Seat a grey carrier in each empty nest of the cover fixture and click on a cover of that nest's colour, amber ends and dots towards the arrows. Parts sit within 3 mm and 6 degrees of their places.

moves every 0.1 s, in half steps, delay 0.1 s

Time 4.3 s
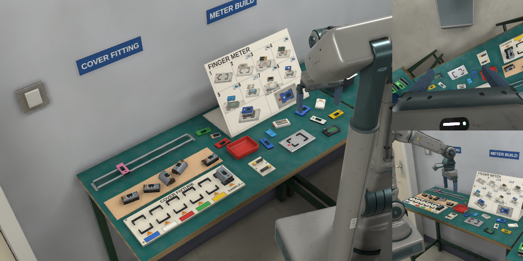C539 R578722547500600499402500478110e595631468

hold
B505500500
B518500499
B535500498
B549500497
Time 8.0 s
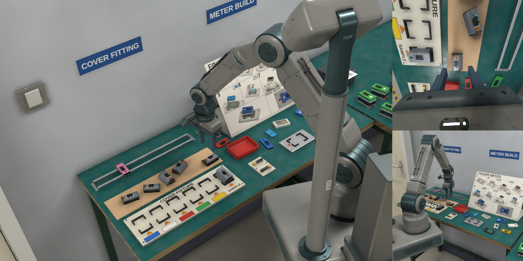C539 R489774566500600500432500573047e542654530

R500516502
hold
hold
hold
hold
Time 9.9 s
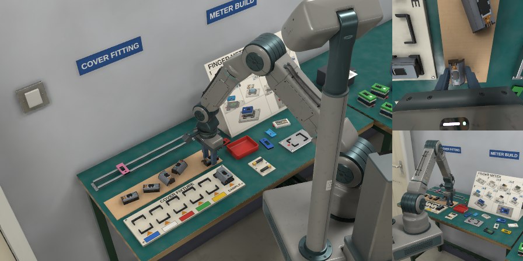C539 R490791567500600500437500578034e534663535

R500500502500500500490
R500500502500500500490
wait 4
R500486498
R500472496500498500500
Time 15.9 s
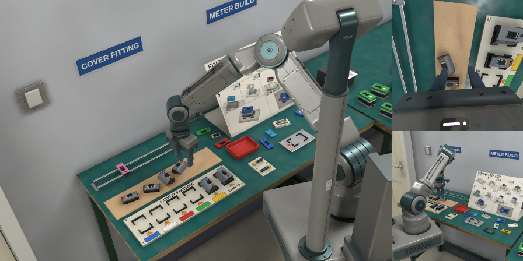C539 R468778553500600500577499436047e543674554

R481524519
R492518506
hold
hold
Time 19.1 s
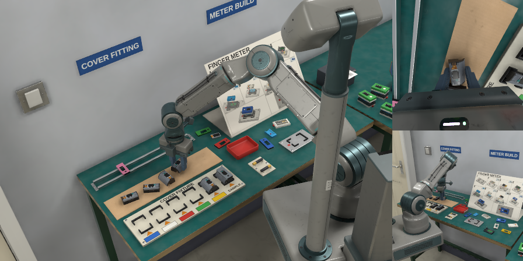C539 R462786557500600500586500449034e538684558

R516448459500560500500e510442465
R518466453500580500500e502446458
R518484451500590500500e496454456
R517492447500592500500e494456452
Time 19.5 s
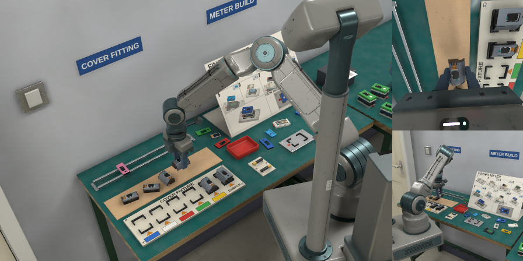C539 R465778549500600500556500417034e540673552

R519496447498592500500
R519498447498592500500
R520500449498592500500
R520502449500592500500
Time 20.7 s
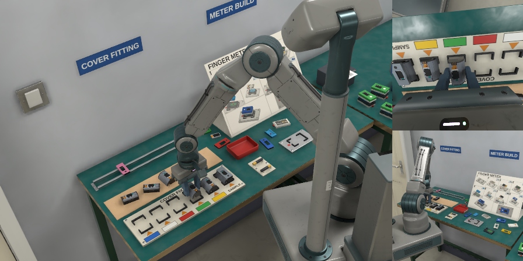C539 R475785523500600500419500442034e532658524

R500500500500500500500
hold
hold
R502506500
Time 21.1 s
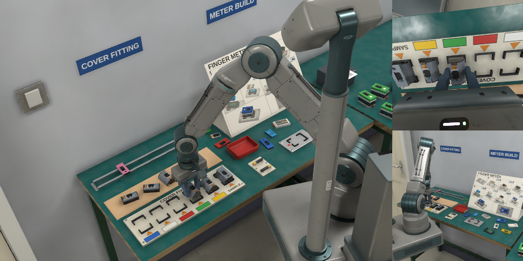C539 R475785523500600500419500442034e532659524

R502512500
R502516500
R500514500
R500512500
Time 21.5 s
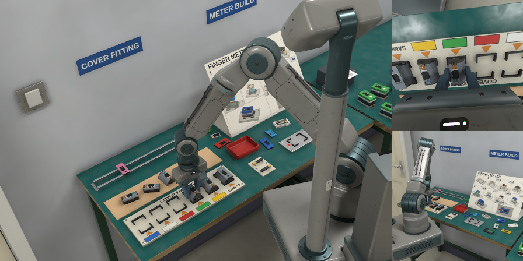C539 R475787523500600500419500442034e531660524

R500512500
hold
hold
hold
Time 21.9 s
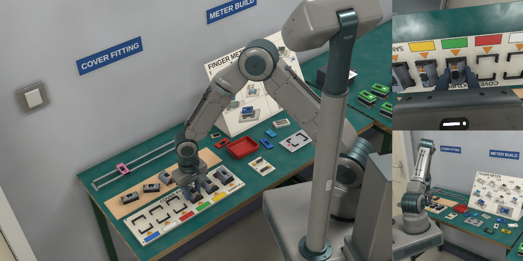C539 R475789523500600500419500442034e529661525

R500502500500500500513
hold
hold
hold
R500492502
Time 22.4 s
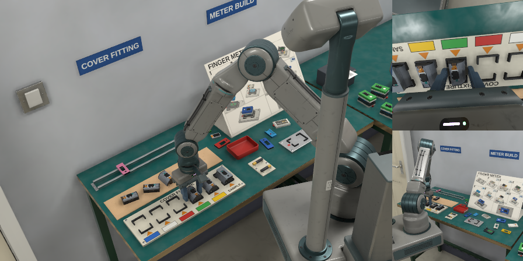C539 R475789523500600500419500442047e529661525

R500478502
R494462506500490500500
R483448515500472500500
R473450525500450500500
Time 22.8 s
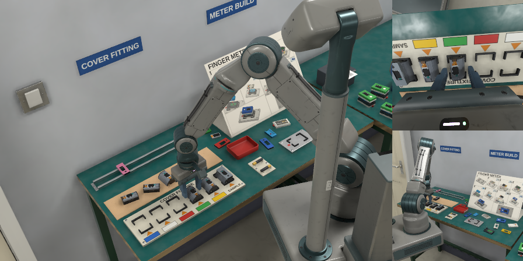C539 R474784524500600500421500438047e531659525

R466464534500428500500e514512545
R464482536500416500522e505528552
R462492536500410500500e499536552
R462496534500410500500e494538546
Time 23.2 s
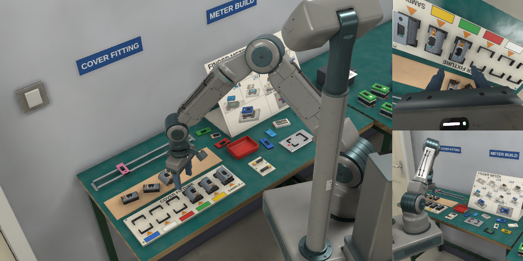C539 R467778530500600500460500408069e534661532

R462498534502410500500e492542546
R462500536502410500500e492544542
R464502536500408500500
R462506538500412500500
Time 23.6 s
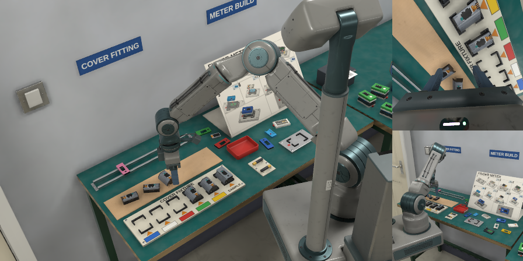C539 R460777537500600500522500402069e533669541

R460512538500420500500
R464516534502442500500
R475520521502470500500
R489518511
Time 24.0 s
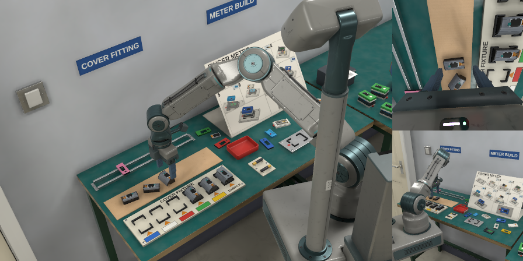C539 R452780544500600500565500424069e530679548

hold
hold
hold
hold
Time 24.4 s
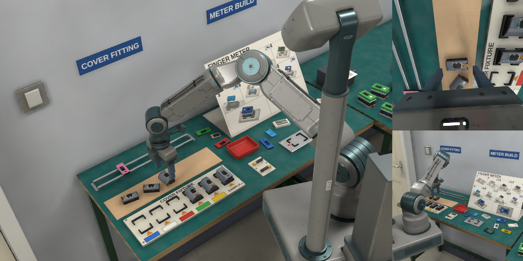C539 R451781545500600500566500425069e529682548

R500510500
R498518500
R498528500
R498530500500502500500
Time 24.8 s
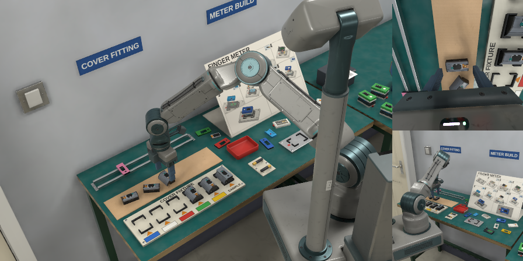C539 R451784545500600500565500424069e528682548

R500528500
R500518500
R500510500
hold
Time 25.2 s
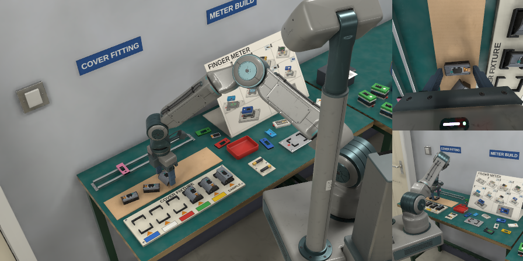C539 R451789545500600500565500424069e527685548

hold
R500498500500500500460
R500498500500500500460
R500500500500500500460
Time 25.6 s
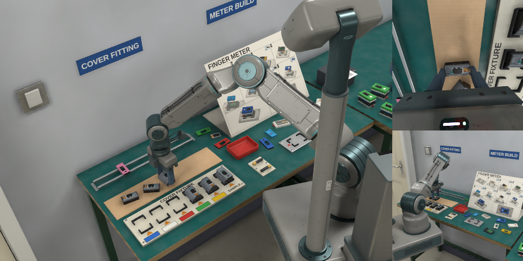C539 R451789545500600500565500424055e526685548

R502500500500500500490
R502500500500500500490
R500500502500500500490
R500500500
R500500500
hold
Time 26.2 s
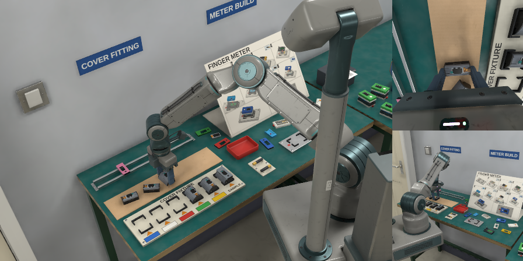C539 R451789545500600500565500424055e526686549

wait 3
R500488500
R502476498
R505456488
R511446471500502500500
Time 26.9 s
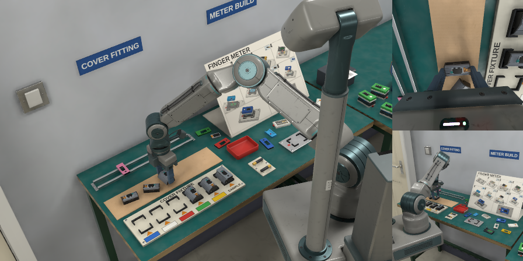C539 R451787545500600500565500424055e527684548

R519450439500504500500e517452481
R530466408498508500500
R537486392498508500500
R539500390500508500500
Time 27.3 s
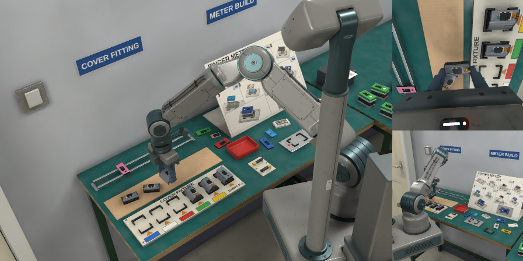C539 R454778534500600500563500422055e530675545

R534516408500508500500
R523524431
R512528461
R507524482
